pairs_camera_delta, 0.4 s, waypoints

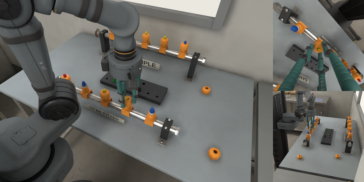R -35 32 645, -1 70 72, -53 60 -59, 36. Base. Camera 600, 1 -70 -71

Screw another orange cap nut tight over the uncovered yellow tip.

position x=+0 y=+6 z=+5 rotation rx=-0.2 ry=-10.7 rz=-11.0 grip=-3 | base forward=+0 left=+0 turn_left=+0.0
